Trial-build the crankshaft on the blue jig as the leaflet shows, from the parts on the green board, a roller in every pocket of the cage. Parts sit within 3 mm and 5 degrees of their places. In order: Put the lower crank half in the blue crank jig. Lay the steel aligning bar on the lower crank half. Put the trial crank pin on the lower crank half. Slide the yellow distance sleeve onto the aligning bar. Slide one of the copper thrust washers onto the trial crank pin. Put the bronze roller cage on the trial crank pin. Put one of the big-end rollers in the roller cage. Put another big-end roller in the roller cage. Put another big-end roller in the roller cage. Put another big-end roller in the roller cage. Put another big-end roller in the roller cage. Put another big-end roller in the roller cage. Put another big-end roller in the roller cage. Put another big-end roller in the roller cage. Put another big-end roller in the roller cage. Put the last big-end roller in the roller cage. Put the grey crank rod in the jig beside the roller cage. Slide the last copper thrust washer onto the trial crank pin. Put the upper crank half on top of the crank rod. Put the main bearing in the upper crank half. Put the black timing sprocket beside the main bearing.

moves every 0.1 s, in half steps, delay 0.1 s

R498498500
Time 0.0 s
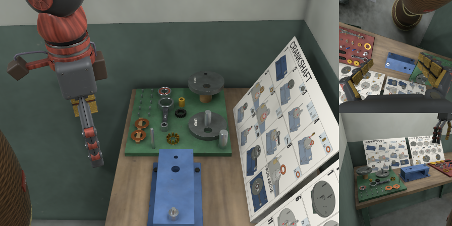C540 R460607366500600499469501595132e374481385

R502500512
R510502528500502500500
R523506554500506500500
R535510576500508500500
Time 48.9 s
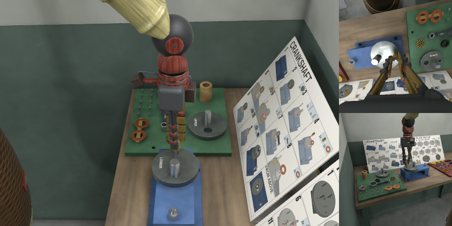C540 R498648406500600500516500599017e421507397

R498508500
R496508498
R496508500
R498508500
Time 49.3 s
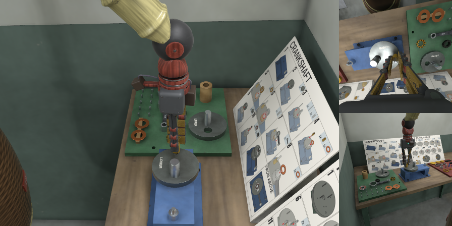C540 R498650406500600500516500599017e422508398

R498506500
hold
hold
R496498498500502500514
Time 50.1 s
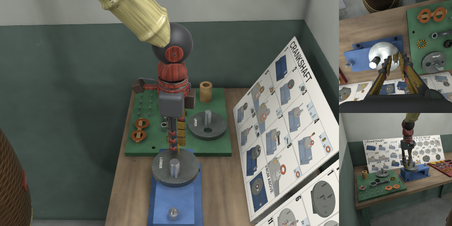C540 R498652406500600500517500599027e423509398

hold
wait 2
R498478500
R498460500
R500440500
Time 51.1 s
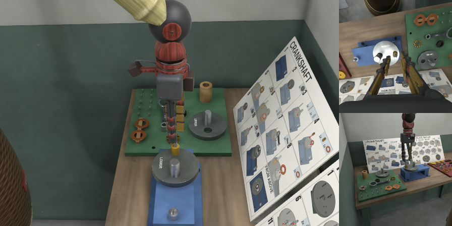C540 R496639407500600500511500599032e416502397

R453484555500438500500
R449516557500434500500
R451544557500434500500
R451566555500434502500
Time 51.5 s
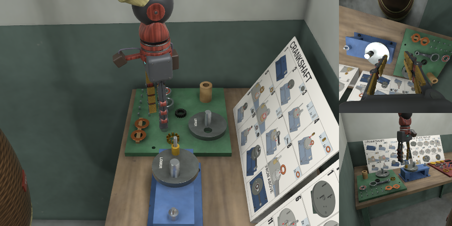C540 R488637418500600499469501595057e410499402

R453570555502436502500
R451574555502436500500
R451574553502436498500
R455570545502442500500
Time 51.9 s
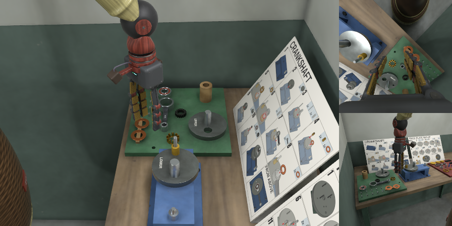C540 R478652430500600499430501571057e412504409

R464560538502452500500
R474544528502466500500
R482530518502476500500
R490512508
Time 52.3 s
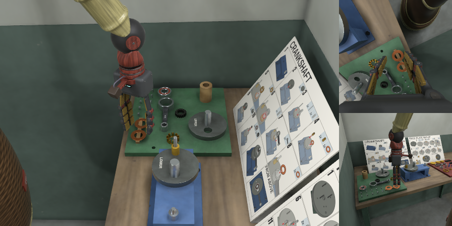C540 R471665439500600499409500542057e415510416

R494502502502496500500
hold
hold
R500498498500500500500
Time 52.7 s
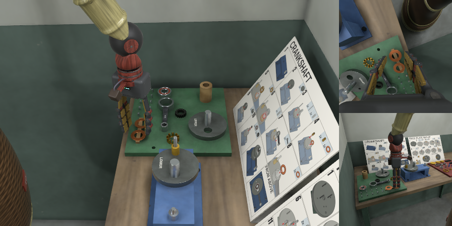C540 R470667440500600500407500537057e416511417

hold
R498504498
R498514496
R498522496
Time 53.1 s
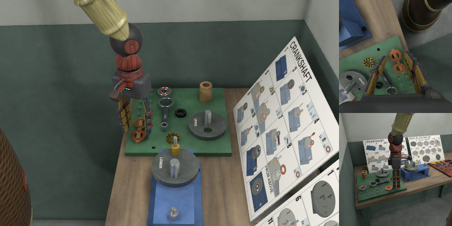C540 R470668440500600499407500537057e416511417

R500520498
R498514498
R498508498
hold
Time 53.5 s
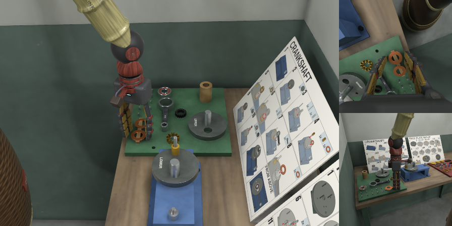C540 R470672440500600499407500537057e418514418

hold
R498498498500500498478
R498498498
R498496498500500500500
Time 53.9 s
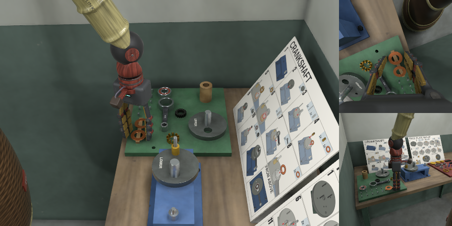C540 R470673440501600499407501537057e419514419

hold
hold
hold
hold
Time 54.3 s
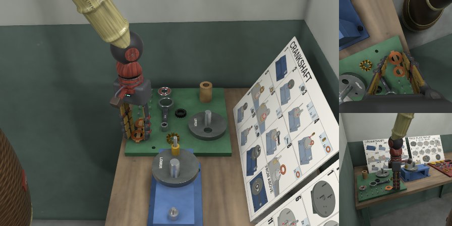C540 R470673440500600499407501537045e418514419

hold
hold
hold
hold
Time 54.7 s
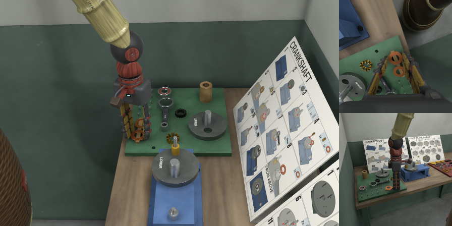C540 R470673440500600499407501537044e418514419

hold
R498498496
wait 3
R498486496
R500470496
R506454488500504500500
R512444474500508500500
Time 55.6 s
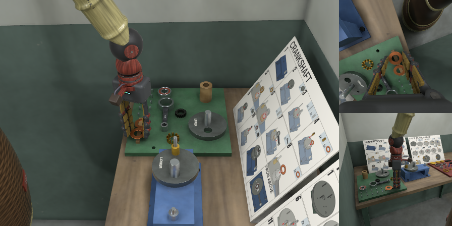C540 R470669440501600499407501537044e417512418

R523430452500514500500
R531418434500520500500
R539408420500524500500
R543406415500526502500
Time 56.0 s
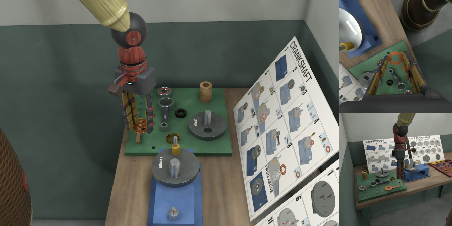C540 R475655429501600500412501547044e412505410

R547404413500528502500
R549412409498528500500
R553444399498532500500
R557482391498534500500
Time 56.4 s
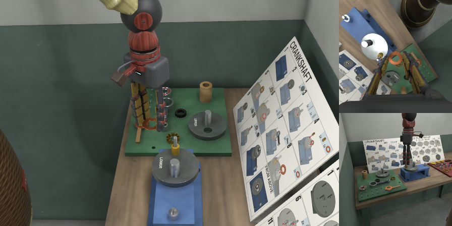C540 R485637411501600500423500563044e407498400

R553520397498532502500
R545536413498526500500
R531538438496520498500
R519528460496512498500
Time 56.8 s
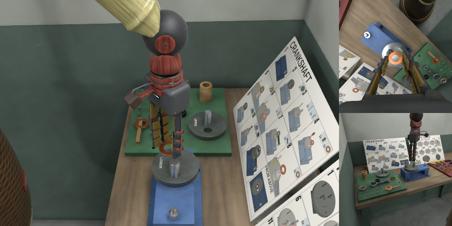C540 R495641392499600501438499578044e415502391

R506512480498506498500
hold
hold
hold
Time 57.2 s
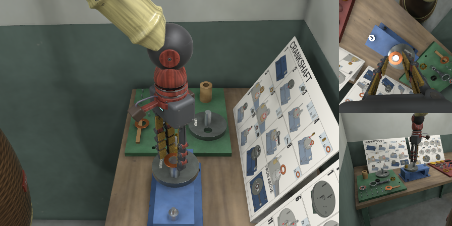C540 R497644388500600500441500581044e418504389

hold
hold
R498498502
R498496504
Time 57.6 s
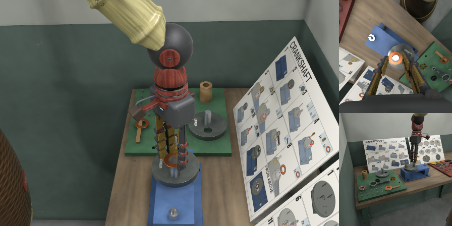C540 R497644388500600499441500581044e419504389

hold
R498496502
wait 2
R498498500
R498502500
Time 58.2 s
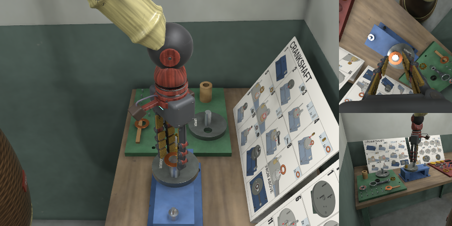C540 R497644389500600499441500581044e419504390

R500504500
R500506500
R498508500
R496510500
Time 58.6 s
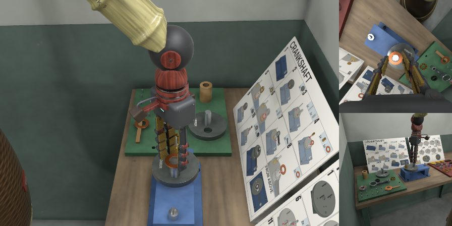C540 R497645388500600499441500581044e420505390

R496508500
R498508500
R498508500
R498510502
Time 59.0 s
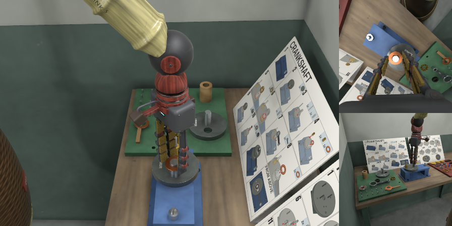C540 R497648388500600499441500581044e421506390

R498510502
R496508500
R496508500
R498508500
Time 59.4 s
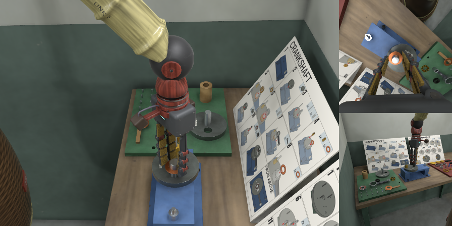C540 R497650389500600499441500581044e422508390

R498508500
R498508500
R498508500
R498508500
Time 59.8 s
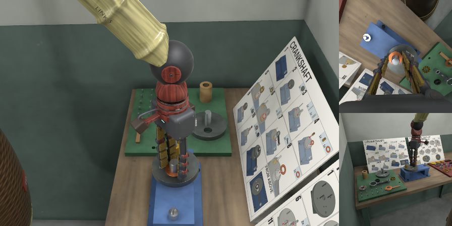C540 R497653388500600499441500581044e423509390

R498508500
R496510500
R498506500
hold
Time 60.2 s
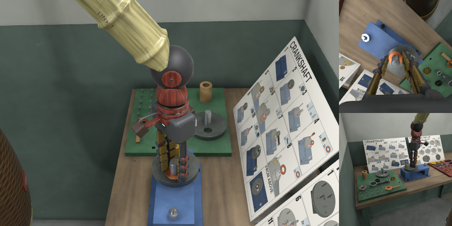C540 R497655388500600500441500581044e424510390

hold
R496500502500500500513
hold
hold
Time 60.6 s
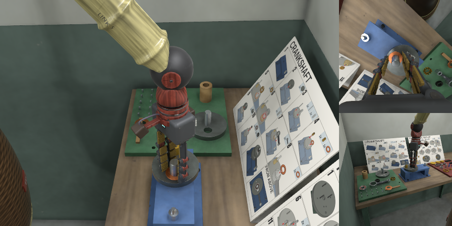C540 R497656389500600499441501581044e424510390

hold
hold
R498498500
hold
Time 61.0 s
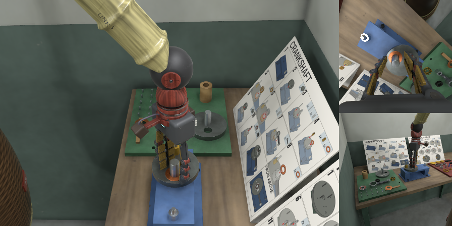C540 R497656389500600499441500581056e424510390

hold
R496484500
R496470500
R498454500
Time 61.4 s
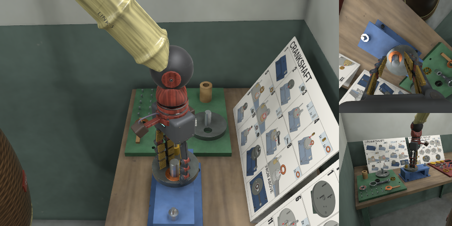C540 R497654389500600499441500581057e424510390

R498444502500502500492
R500426512500506500500
R498418528500516500500
R495434566498536500500
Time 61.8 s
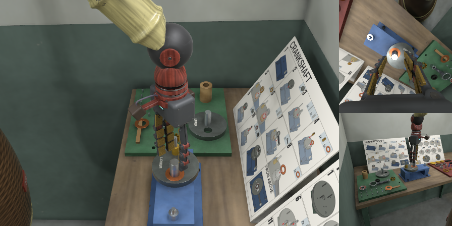C540 R497642390500600500443500582054e419505390

R493460600500554502500
R492484620500564502500
R494498618500564500500
R495528604502558500500
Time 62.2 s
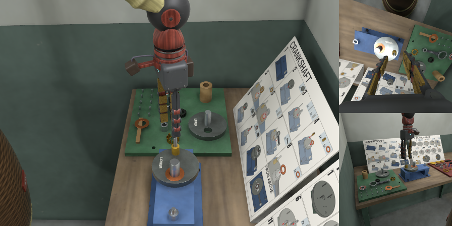C540 R496635407500600499473501596049e414501398

R495558588502550500500
R495588570502542500500
R495600558502534500500
R495596548502528500500
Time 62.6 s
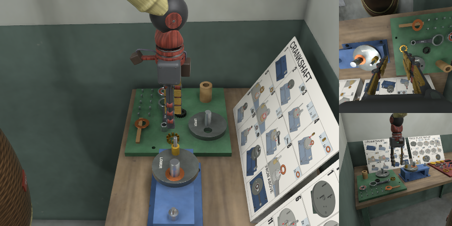C540 R496645426500600499509501600049e419507407

R496582538502522498500
R496560528502516498500
R496540516502512498500
R498518508
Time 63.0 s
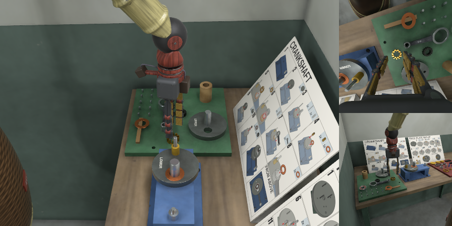C540 R495664436499600499527501596049e427517414

hold
hold
hold
hold
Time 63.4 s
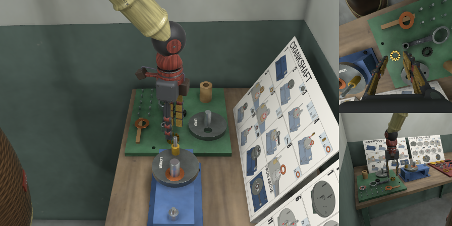C540 R495666436500600500528500596049e428518415

hold
R500498496
R500496494
hold
R498496496
hold
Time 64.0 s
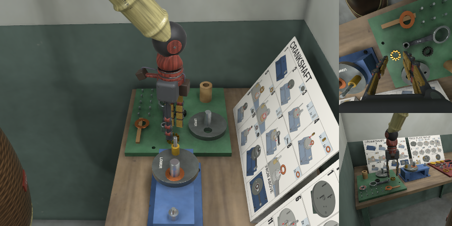C540 R495666436500600500528500596049e428518414

hold
R498512498
R498528498
R498534498
R498524498
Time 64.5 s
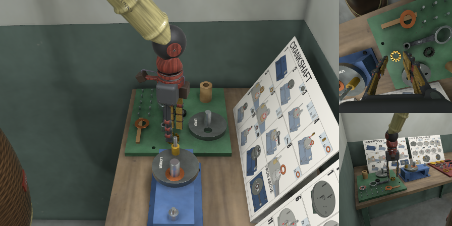C540 R495667436500600500528500596049e429520415

R498514498
R498506498
hold
R498498498
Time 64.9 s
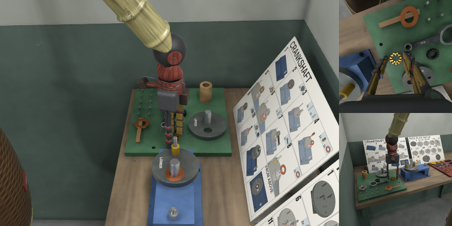C540 R495673436500600500528500596049e431523415

R498498498500500500477
hold
hold
hold
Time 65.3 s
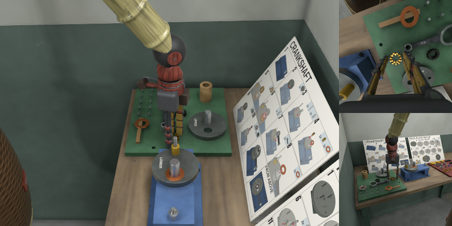C540 R495673436500600500528500596049e431523415

hold
hold
hold
hold
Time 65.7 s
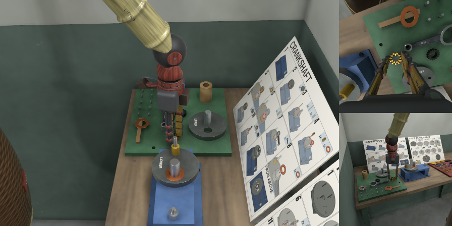C540 R495673436500600500528500596037e431523415

hold
hold
hold
hold
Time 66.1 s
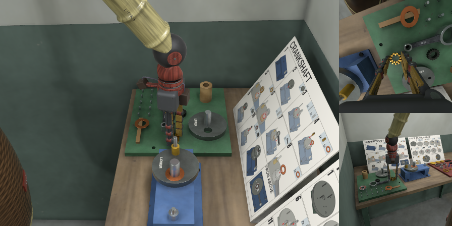C540 R495673436500600500528500596036e431523415

R498482498
R498468498
R500450496
R498440490500498500500
R500422472500496500500
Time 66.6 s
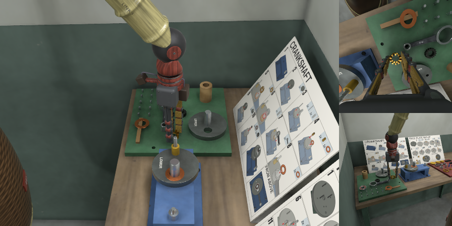C540 R495669436500600500528500596036e429520415

R501408454500494500500
R501394440502492502500
R501390430500490502500
R503400418500488502500
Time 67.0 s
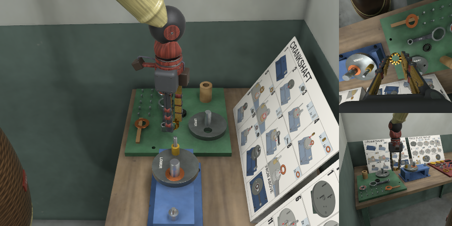C540 R495651428500600501524499597036e421509408

R503420406498486502500
R503456390498484502500
R504490378498482500500
R503520386500484500500
